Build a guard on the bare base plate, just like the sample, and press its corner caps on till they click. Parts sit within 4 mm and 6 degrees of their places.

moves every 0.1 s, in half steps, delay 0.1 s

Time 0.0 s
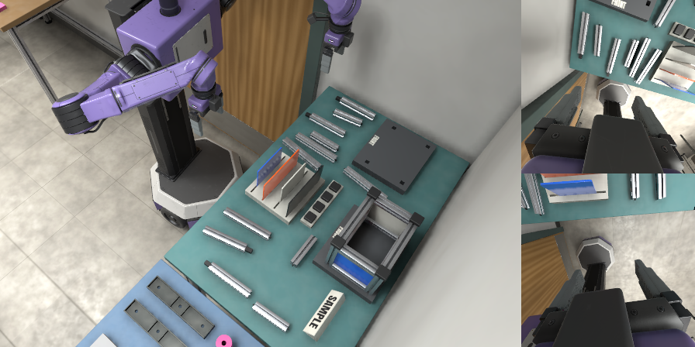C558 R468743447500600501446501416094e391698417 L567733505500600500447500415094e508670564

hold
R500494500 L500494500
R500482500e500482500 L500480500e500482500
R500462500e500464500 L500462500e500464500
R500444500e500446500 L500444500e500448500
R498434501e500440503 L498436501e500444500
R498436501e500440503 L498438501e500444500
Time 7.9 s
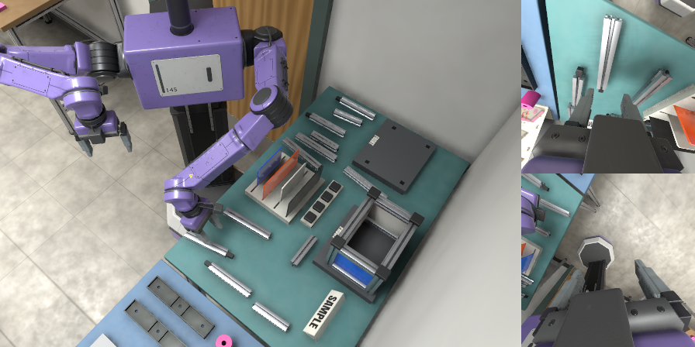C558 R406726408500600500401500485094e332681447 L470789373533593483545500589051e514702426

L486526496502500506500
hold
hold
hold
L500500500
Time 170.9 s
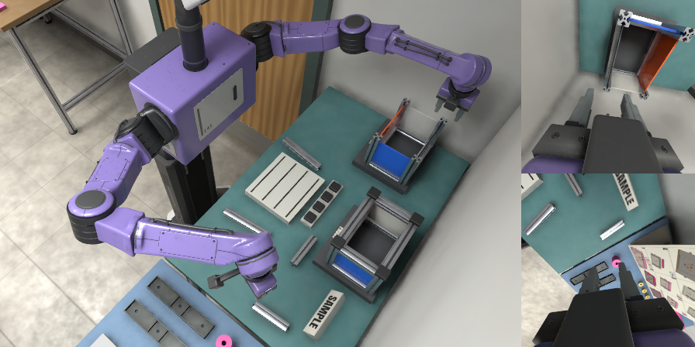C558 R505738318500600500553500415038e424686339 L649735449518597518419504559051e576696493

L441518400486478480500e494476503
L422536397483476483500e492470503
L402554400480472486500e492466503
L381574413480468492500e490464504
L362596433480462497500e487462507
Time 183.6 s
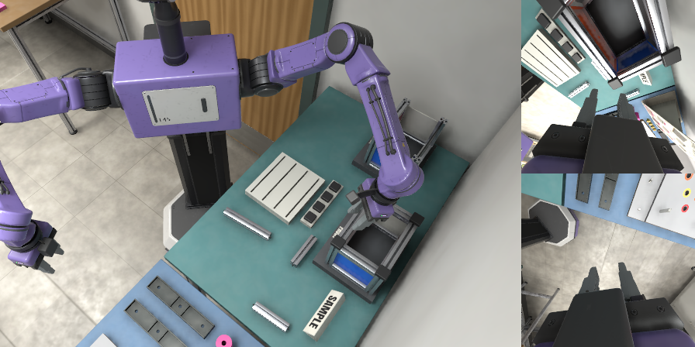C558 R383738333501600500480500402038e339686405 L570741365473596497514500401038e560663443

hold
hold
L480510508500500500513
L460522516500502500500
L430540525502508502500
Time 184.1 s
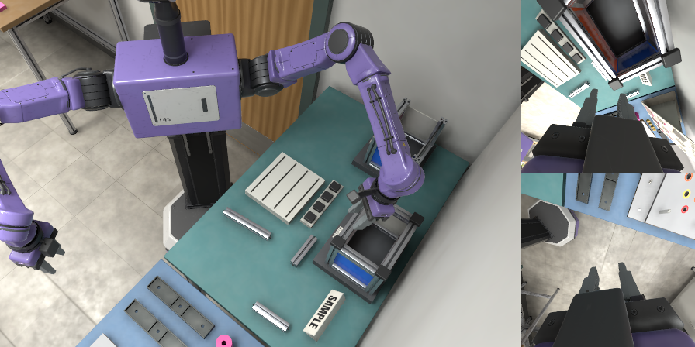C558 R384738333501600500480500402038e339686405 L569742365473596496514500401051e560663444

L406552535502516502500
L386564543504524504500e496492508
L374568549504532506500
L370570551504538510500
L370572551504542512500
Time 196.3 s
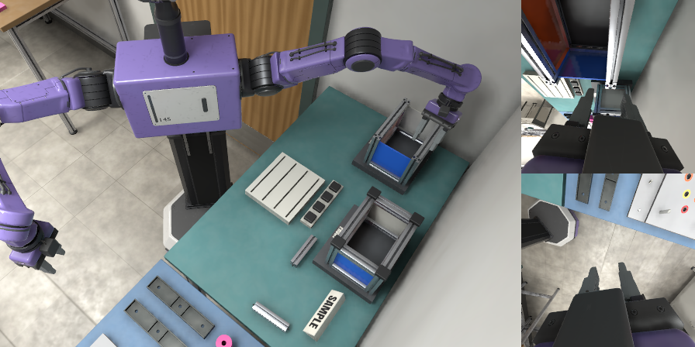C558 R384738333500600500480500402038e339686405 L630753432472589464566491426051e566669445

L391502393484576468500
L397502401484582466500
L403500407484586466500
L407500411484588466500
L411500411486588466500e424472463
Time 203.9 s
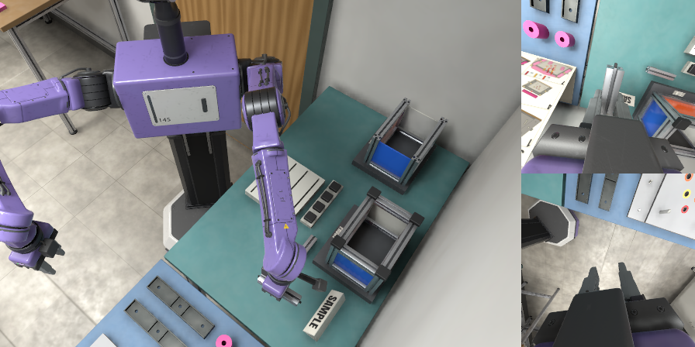C558 R383738333501600500480500402038e339686404 L524752327500600499551500586024e510669407

L605494627502456500500e514424566
L605498627502446500500e514436562
L605500627502436500500e512446556
L603500627502430500500e510456552
L603500629502424500500e512464546
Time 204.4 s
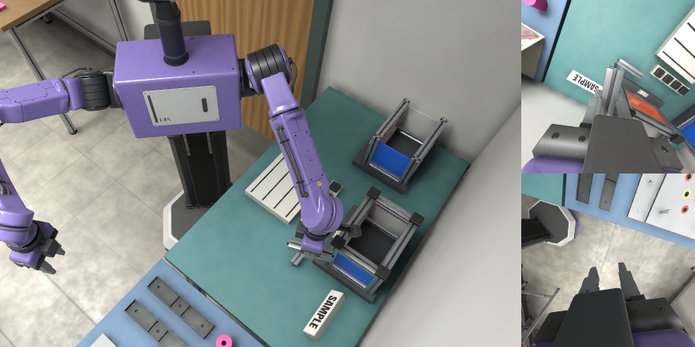C558 R384738333501600500480500402038e339686404 L543751350500600500523500597024e512658418

L603500629500420500500e512470542
L605500627500418500500
L605500627502416500500
L605500627502418500500
L605500627502418500500e526490518
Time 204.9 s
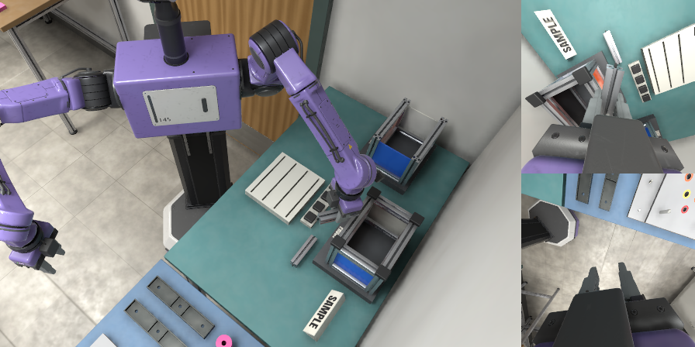C558 R384738333501600500480500402038e339686405 L566751378499600500463500593024e516650428

L605500627502418498500
L603500627502416498500
L603500627502418498500
L603500627502418500500
L605500629502418500500e558510504
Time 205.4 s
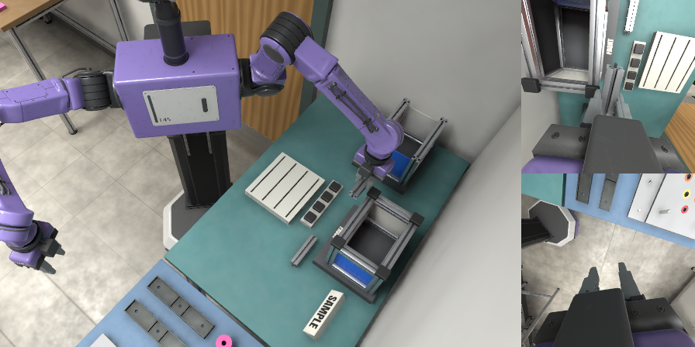C558 R384738333501600500480500402038e339686405 L587751404499600500418500557024e524649431

L605500629502418498500e562516502
L605502629502416498500e568520503
L605500627502418498500e574524509
L605500629502418498500e582528515
L605500629502418498500e586532519
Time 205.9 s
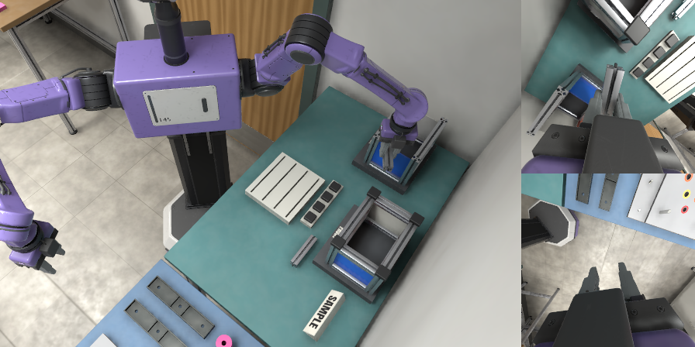C558 R384738333501600500480500402038e339686405 L608751430499600499400499502024e539653433

L605500629502418498500e588536525
L605500629502418498500e592542533
L605500629502420498500e592550541
L605500629502422498500e592556549
L605504629502432498500e592562561
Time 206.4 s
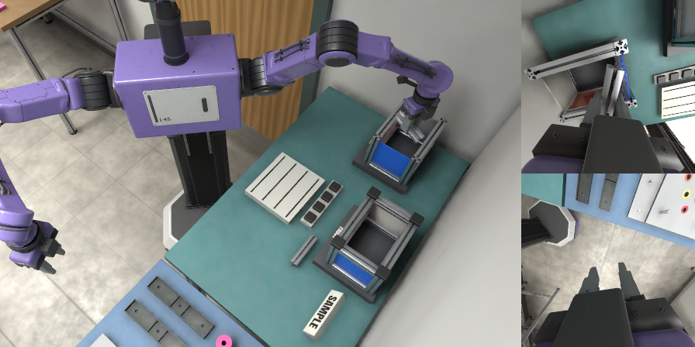C558 R384738333501600500480500402038e339686405 L629751456499600499415499447024e558662441

L601510625502446498500e589568569
L587526609502462498500
L569540589502476498500
L546550556
L524548528
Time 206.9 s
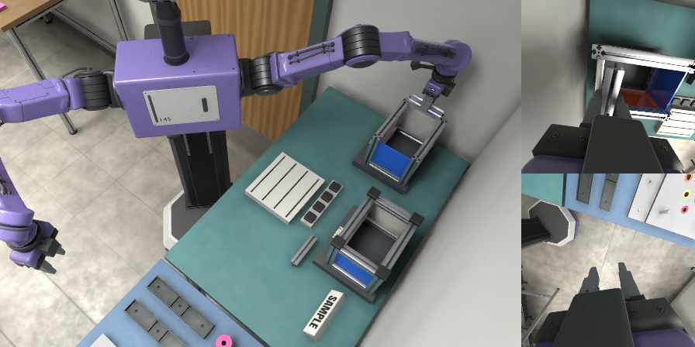C558 R384738334501600500480500402038e339686405 L647756478499600499437499423024e573675454

L508532510
L502516504
hold
hold
hold
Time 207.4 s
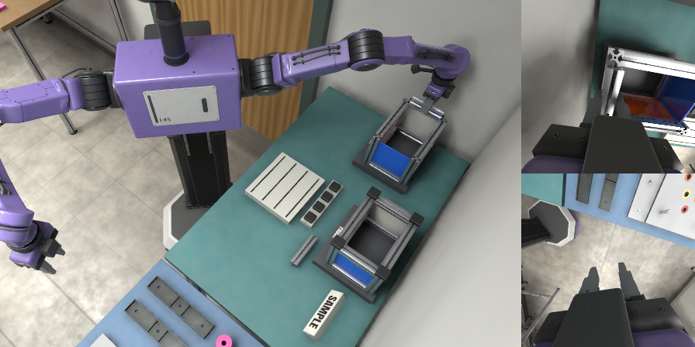C558 R384738333501600500480500402038e339686405 L649762481500600500438500422024e575678455

hold
hold
L498500500500498498500
L498502502
hold
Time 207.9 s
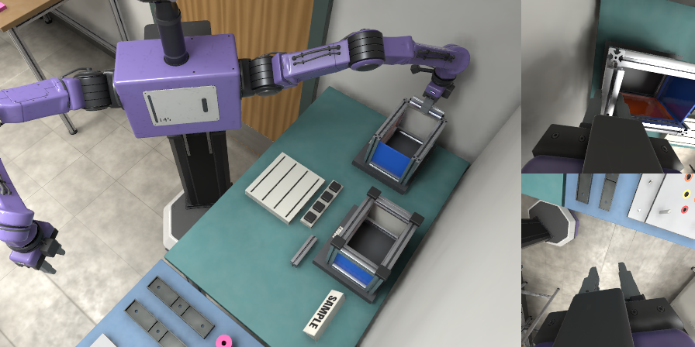C558 R384738333501600500480500402038e339686405 L649762481500600500438500421024e575678455

L500504502498498500500
L500508502
L500512500
L500512500500500500500
L498512500
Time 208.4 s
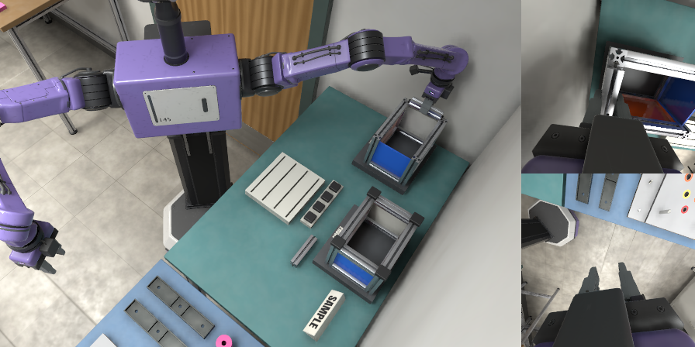C558 R384738333501600500480500402038e339686405 L649764481500600499439500421024e575679455

L498512500
L498514500
L500514500
L500514500
L500514500
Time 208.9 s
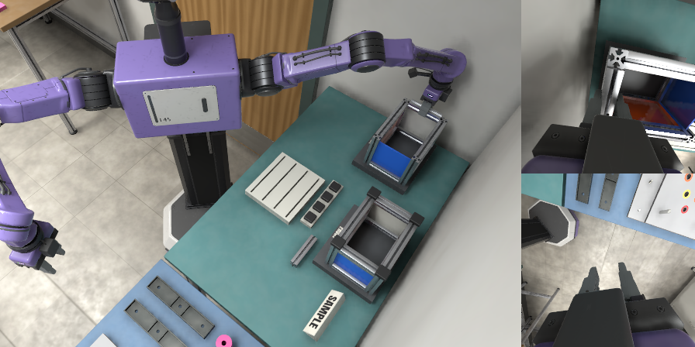C558 R384738333501600500480500402038e339686405 L649767481500600499439500421024e576680456

L500514500
L500514500
L500510500
hold
hold
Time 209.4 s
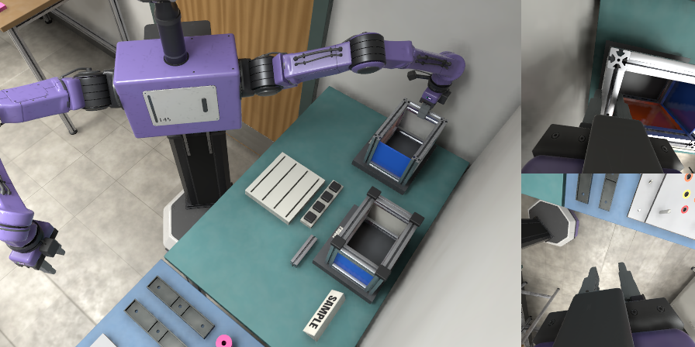C558 R384738333501600500480500402038e339686405 L649769481500600500439500421024e576681456

hold
L500504500500500500513
hold
hold
hold
L500494500
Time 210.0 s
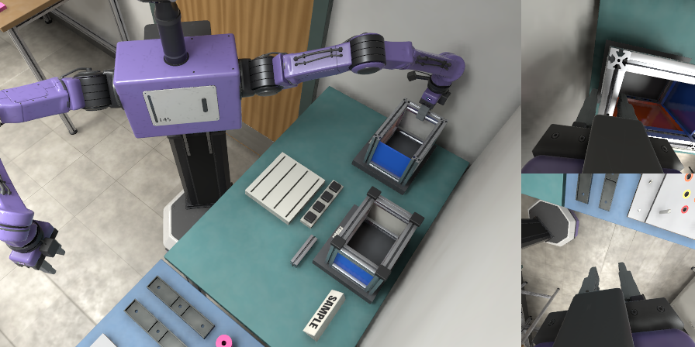C558 R384738333501600500480500402038e339686405 L649770481500600500439500421037e577681456

L500476500
L498456500500500498514
L490436490
L476426478500502500500
L450432448498506502500e450438454
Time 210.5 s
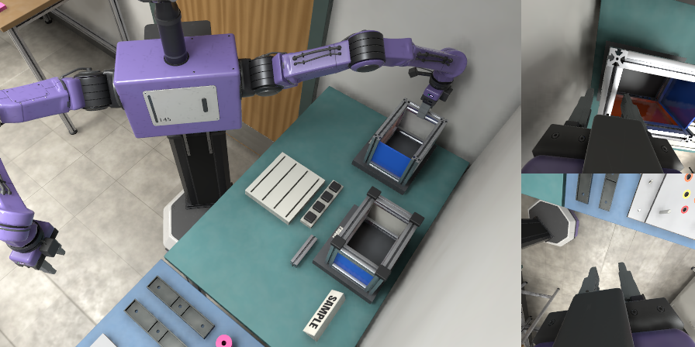C558 R384738333500600500480500402038e339686405 L649763480501600500439500421051e573676454

L425448419498510502500e434432436
L403470399498516502500e421432425
L395486389498522502500e413436429
L391496385496530504500e410444437
L391500385496536504500
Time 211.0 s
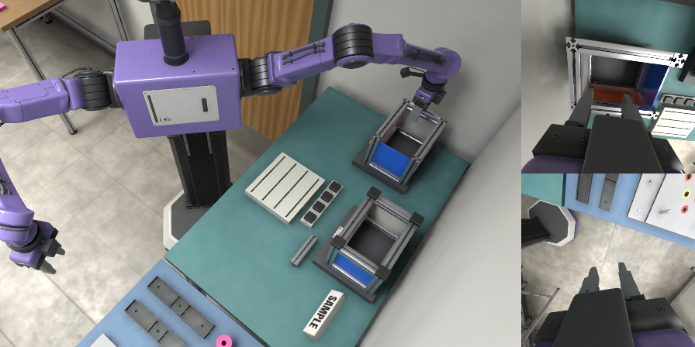C558 R384738333500600500480500402038e339686405 L632754463501600499431499427051e558662440

L389500385496542504500
L389500385494546504500
L389500385494548504500
L389500385494548504500e414470477
L389500385494546504500e416476479
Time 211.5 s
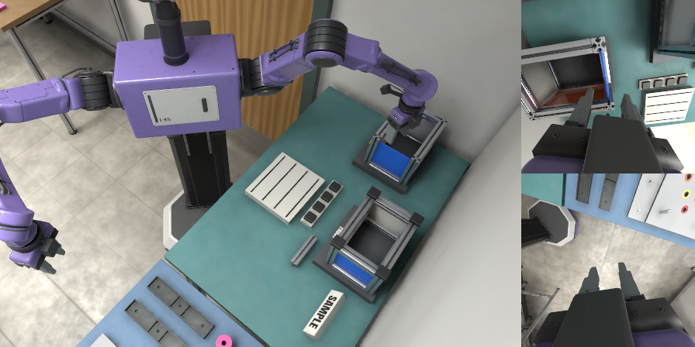C558 R384738333500600500480500402038e339686405 L610754439498600495413496452051e539653433

L389502385492546504500e418480485
L391502385492548504500e422482491
L391500385492548504500e426484495
L391500385492548502500e430486497
L389500385490548502500e434490500
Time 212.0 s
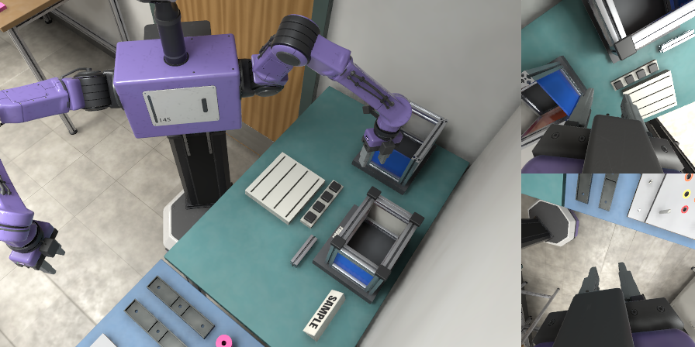C558 R384738333500600500480500402038e339686404 L588754415495600492402493483051e522650430

L389500385490548502500
L389500385490548502500
L391500385490546500500
L391502385490546500500e456502494
L391510385490546500500e462508486
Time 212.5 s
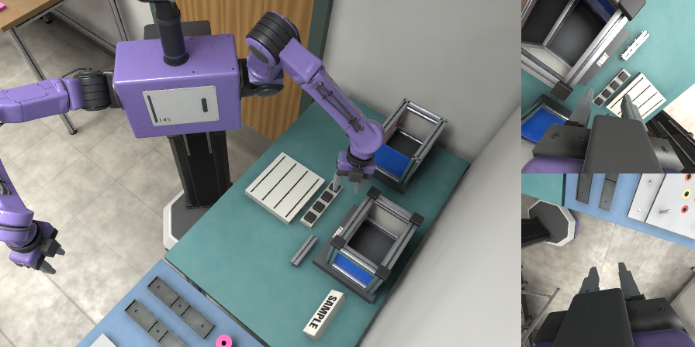C558 R384738333501600500480500402038e339686405 L565754391492599489402494517051e510649430

L393526387490548500500e474516476
L403556399488548500500e494524464
L419588413488546500500e514534450
L444618440488540500500e538544440
L466636464490534498500e556554434
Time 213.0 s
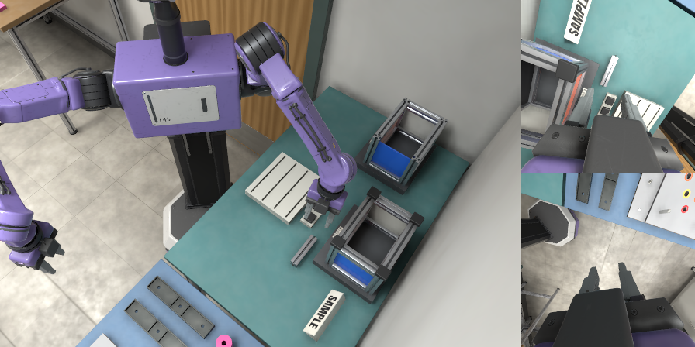C558 R383738333501600500480500402038e339686405 L546764371489598486413497549051e509655421

L484634482492526498500e564558438
L494622494494518500500e564556446
L498598498
L500572500
L500544500
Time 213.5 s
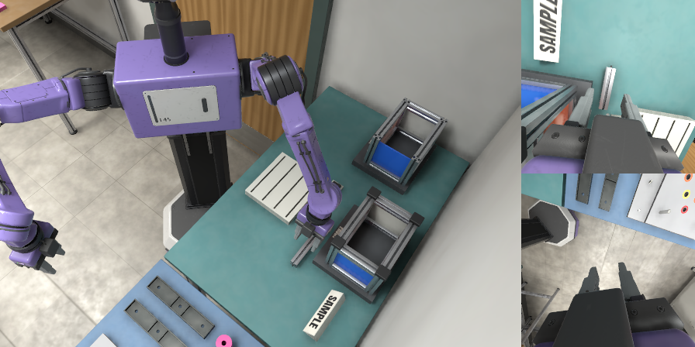C558 R384738333501600500480500402038e339686405 L543789367486598484421499562051e520666411

hold
hold
hold
hold
L498518500500500498500
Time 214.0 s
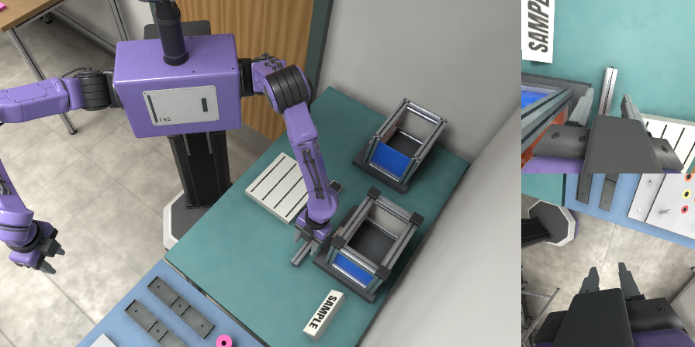C558 R384738333501600500480500402038e339686405 L543793367486598483421500562051e522667410

L498536500
L498554502
L500560500500498498500
L500558500
L500550500
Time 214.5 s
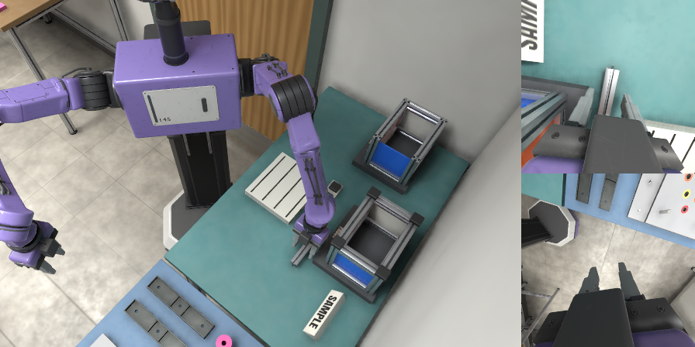C558 R384738333501600500480500402038e339686405 L542803367488598484421500561051e526674406

L500532502500500500500
hold
hold
hold
L500500500500500500460
L500500500500500500460
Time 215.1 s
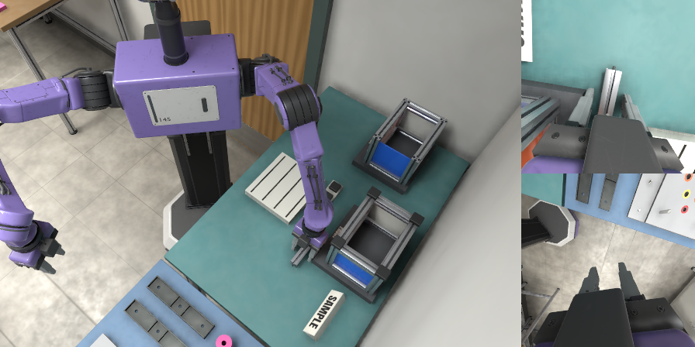C558 R384738333501600500480500402038e339686405 L542807367488598484421500561051e528677405

L500500500500500500460
L500500500500500500490
L500500500500500500490
L500500500500500500490
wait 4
L500476500e482484506
L500452500e470466514
L500424500e458448524
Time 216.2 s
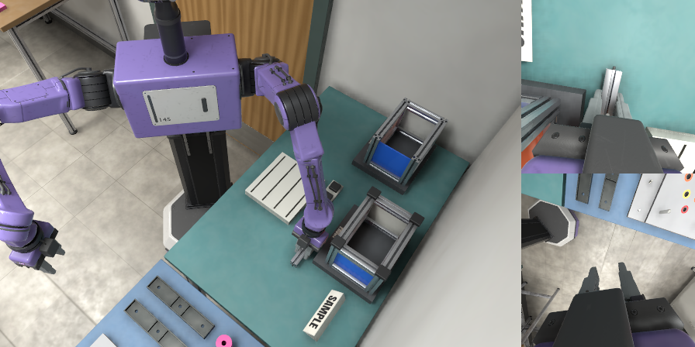C558 R384738333501600500480500402038e339686404 L542805367488598484421500561024e526674406

L500410500
L500402502
L500398500
L500396500
L500392500e448448548
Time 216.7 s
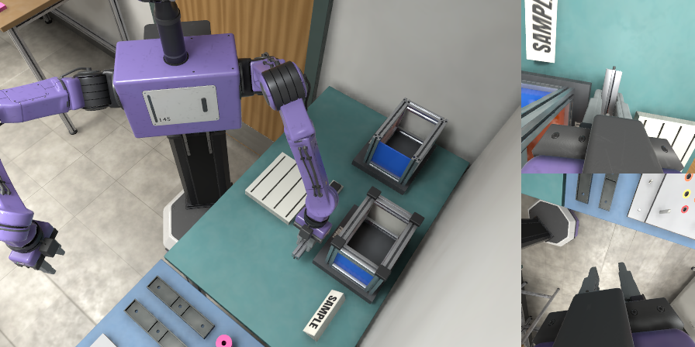C558 R384738333501600500480500402038e339686404 L542786367488598483421501561024e517662414

L502380502502496500500e442448556
L506366508502490500500e438448564
L522358522504478500500e443450570
L544362540504466500500e451456570
L572390567506452500500
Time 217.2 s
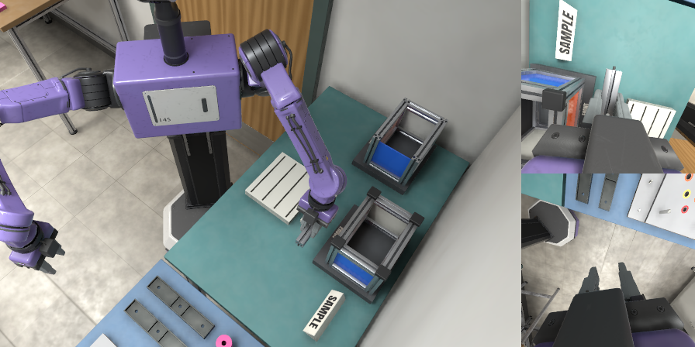C558 R383738333501600500480500402038e339686404 L544760369489598483417500555024e505651427

L593422587508442498500
L609456601508434498500
L617480609506432498500e516492512
L619494613504430498500e526496502
L619500613504430498500e534500496
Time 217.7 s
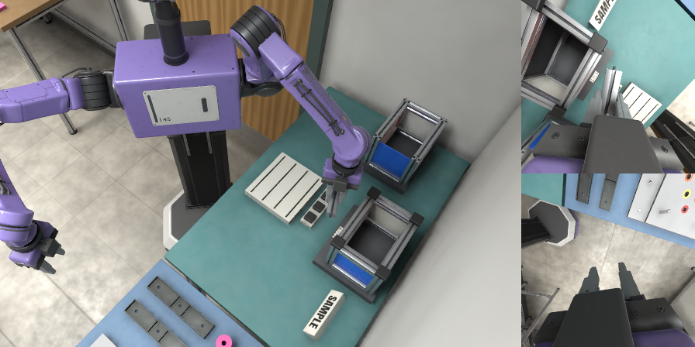C558 R384738333501600500480500402038e339686404 L564747388497599484401499516024e506647433

L619500615502430496500e544502492
L621500615502430496500e552504492
L621500615500430496500e560506492
L621502615500430496500e568508495
L621500615498430496500e574510497
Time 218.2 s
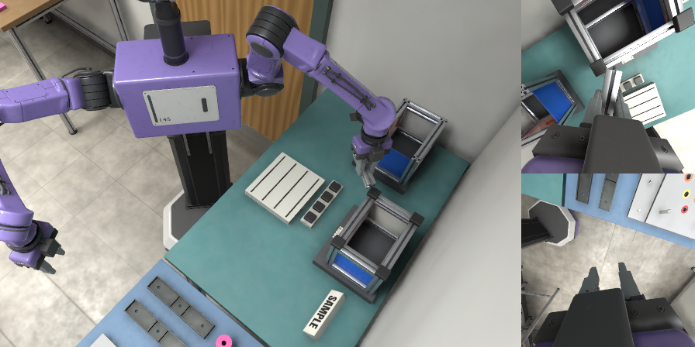C558 R384738333501600500480500402038e339686405 L588747411505599485406500467024e517648433

L621504615498430496500e582514499
L621510613496434494500e590518505
L615524609496440494500e596524509
L595544591496454496500e594528511
L569562569498470496500
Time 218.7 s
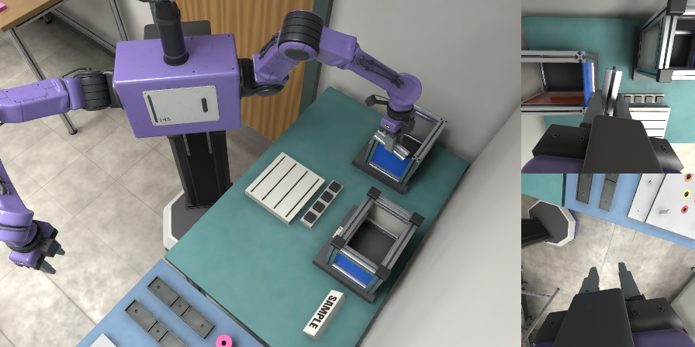C558 R384738333501600500480500402038e339686405 L612749434514598487431500428024e536651434

L540568540500484498500
L518560520
L506538506
hold
hold
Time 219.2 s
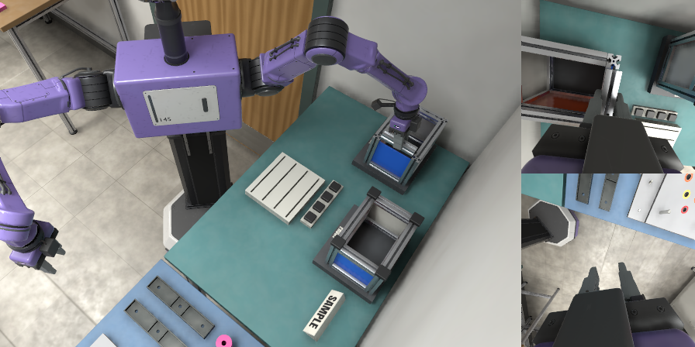C558 R384738333501600500480500402038e339686405 L619760441516598488438500421024e545655435

hold
L500500502
L500502500
L502504500498498500500
L502504500
L502506500
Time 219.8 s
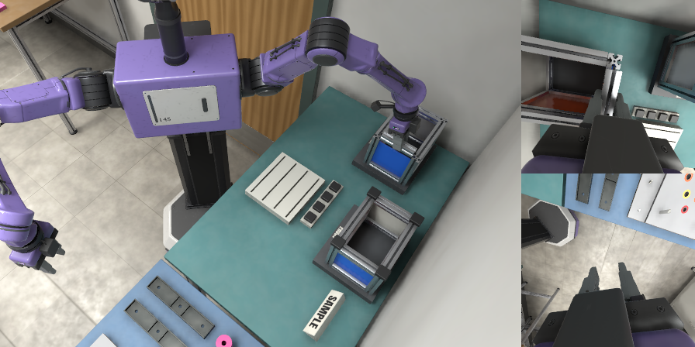C558 R384738333501600500480500402038e339686405 L619761441516598488439500421024e546655436

L500508500
L500510500
L500512500
L500512500
L500514500
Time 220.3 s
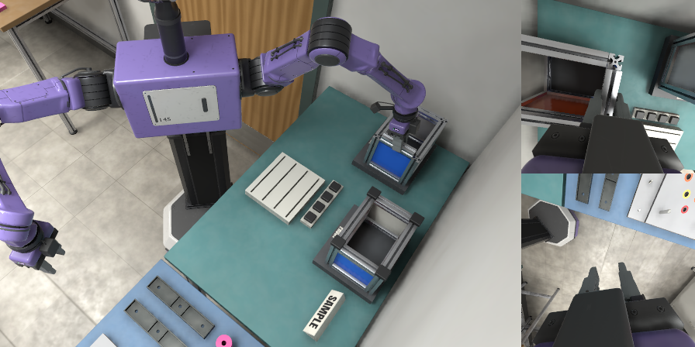C558 R384738333501600500480500402038e339686405 L620763441516598487439500421024e547656436

L498514500
L498514500
L500514502500500498500
L500514502
L500514500
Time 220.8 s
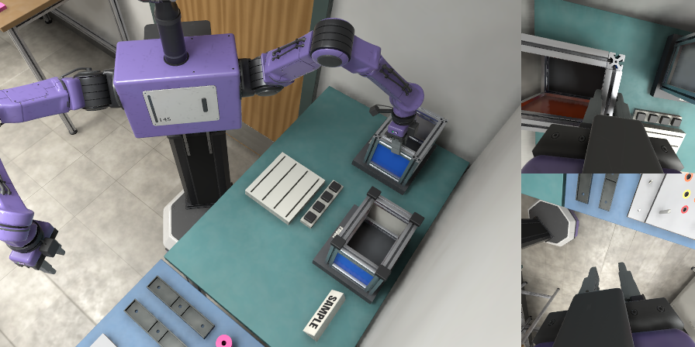C558 R384738333501600500480500402038e339686405 L620767441517598487439500421024e549657437

L500512500
L500512500
hold
hold
L500498500
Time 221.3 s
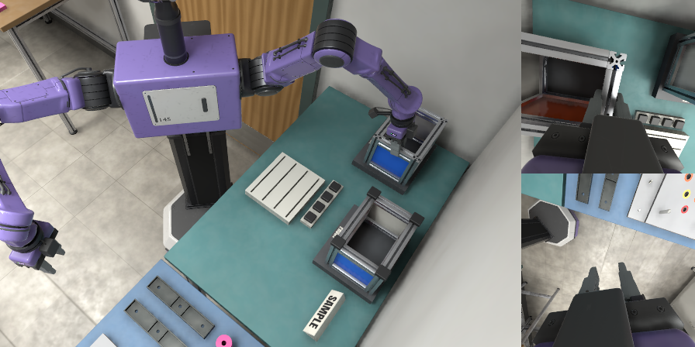C558 R383738333501600500480500402038e339686405 L620769441517598487439500421024e550658437

hold
hold
hold
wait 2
L500500500500500500514
hold
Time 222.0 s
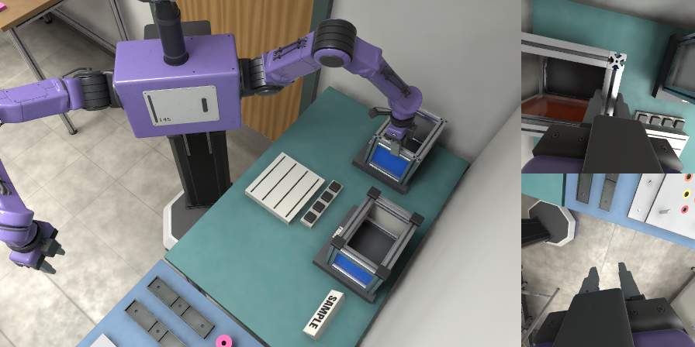C558 R384738333501600500480500402038e339686405 L620768441517598487439500421024e550657437

hold
hold
L498490500
L498470500
L500444500
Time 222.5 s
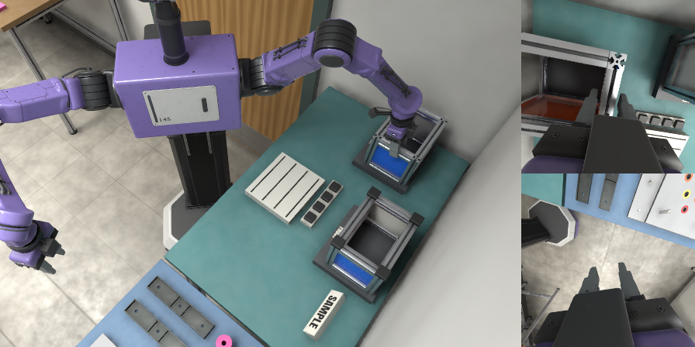C558 R384738333501600500480500402038e339686405 L620768441517598487439500421038e549657437

L500418500
L500402500
L498394500e446474498
L500394500e450476500
L500396502e454480502
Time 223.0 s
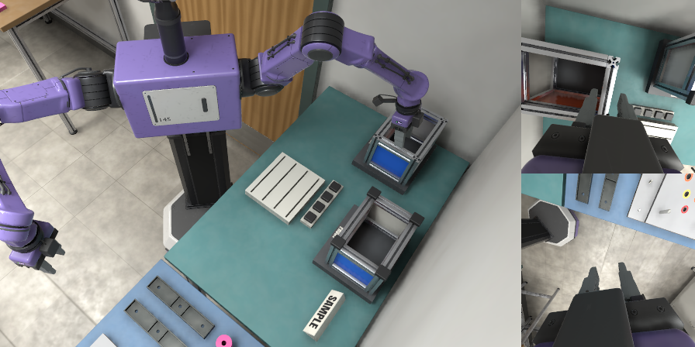C558 R384738333501600500480500402038e339686404 L620750441517598487439500421038e539651436

L500408500e464482506
L500426500e472488506
L500450500e484492504
L500472500
hold
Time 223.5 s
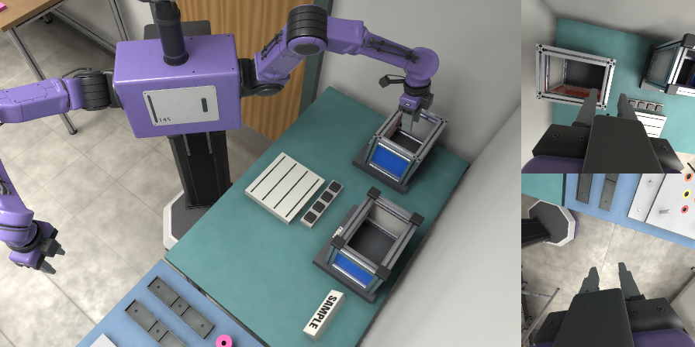C558 R384738333501600500480500402038e339686404 L619734441517598487439500421038e533649437

hold
hold
hold
L494506494500500502500
L480518476500500508500e500500500
L458536448500498516500e498500500
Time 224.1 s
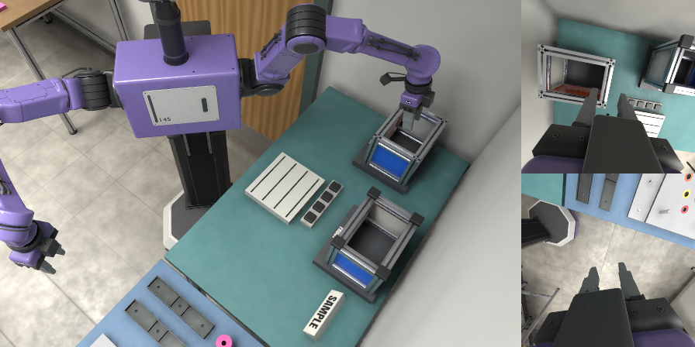C558 R384738333501600500480500402038e339686405 L619734440516598487439500421038e533649437

L433552417502498524500e494498500
L403566395504496530500e490498498
L375572379508498534500e486496498
L347572375514498534500e484496498
L329566379518500532500e482494500
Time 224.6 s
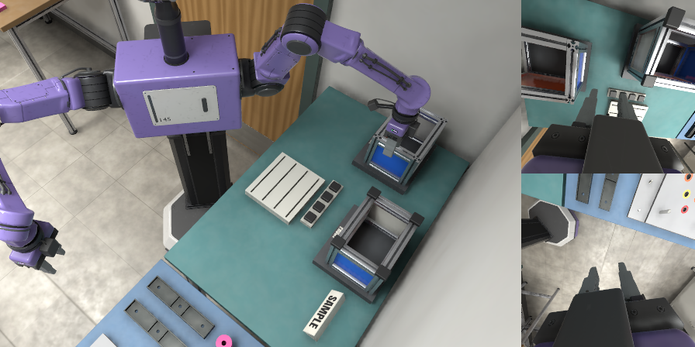C558 R384738333500600500480500402038e339686405 L599747419496600491441491419038e530648436

L319558393522502528500e480494502
L319548413524506522500e480494504
L328538433524508516500e482494504
L346526451522508510500e484494504
L374518467518506506500e486494504
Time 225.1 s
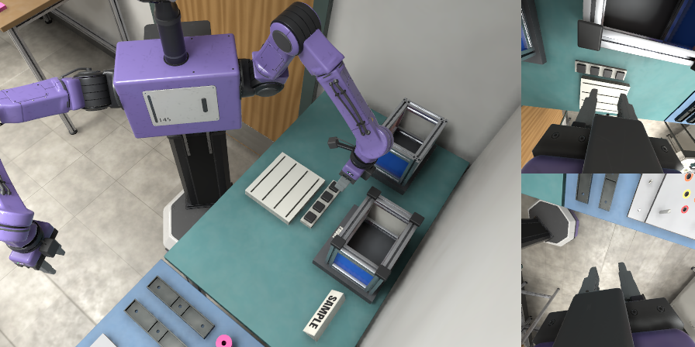C558 R384738333501600500480500402038e339686404 L563757400482598508440496420038e526647436

L406512479514504502500e490496504
L442506490e496498504
L470504496
hold
hold
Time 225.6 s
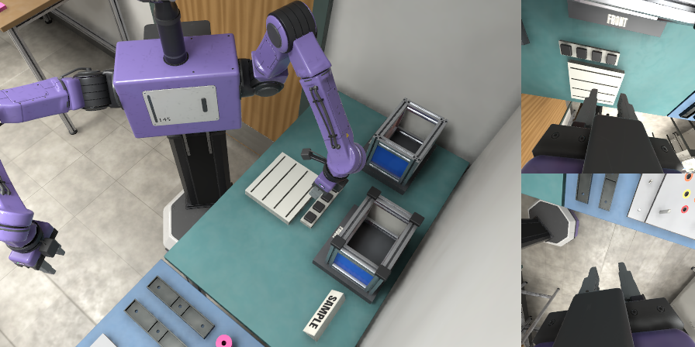C558 R384738333501600500480500402038e339686404 L550759398481597515439500421038e524646437

hold
L500502500500502500500
L500516498
L500536498
L500562498
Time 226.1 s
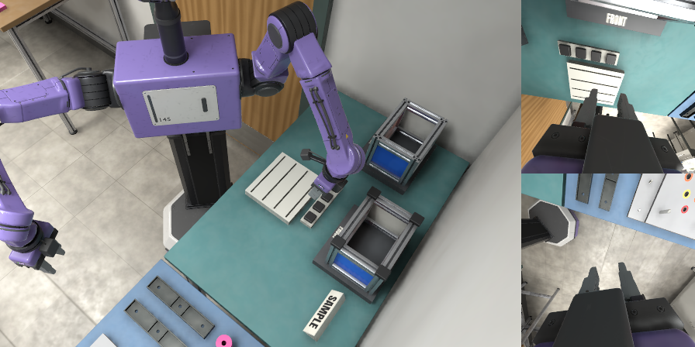C558 R383738333501600500480500402038e339686405 L550761397481597515438500422038e525647435

L502582500
L502594500
L500598500
L500596502
L500592502
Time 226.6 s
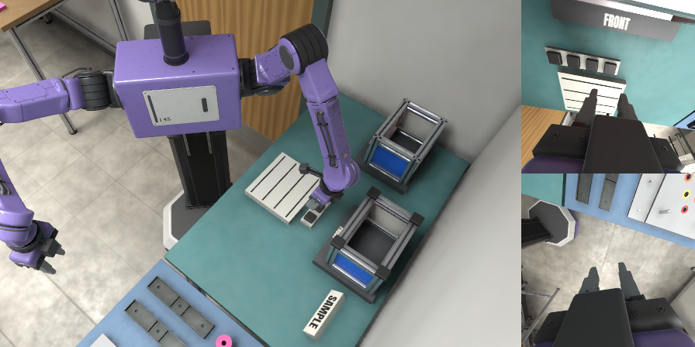C558 R384738333501600500480500402038e339686405 L550780397481597516438500422038e532656425

L500576500
L500558500
L500534500
hold
hold
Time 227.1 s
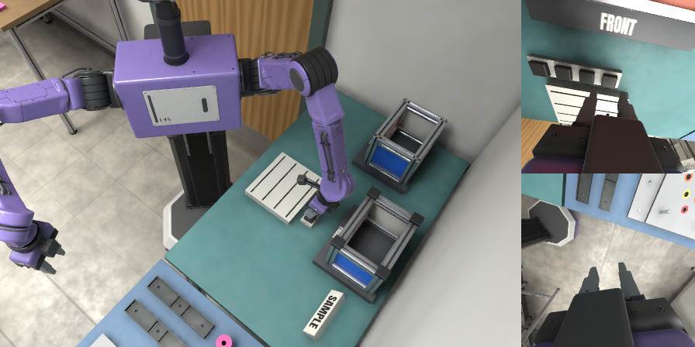C558 R384738333501600500480500402038e339686405 L550791397481597515438500422038e537663419

hold
hold
hold
L500516502
L498532502500500502500
L498548502
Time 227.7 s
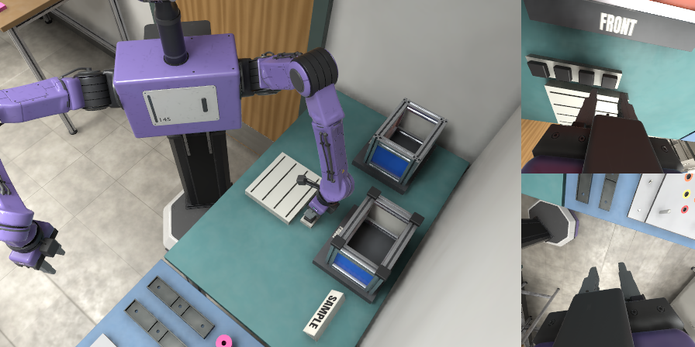C558 R384738333501600500480500402038e339686405 L550792397481597515438500422038e538664418

L500556502
L500552502
L500544500
L500528500
hold
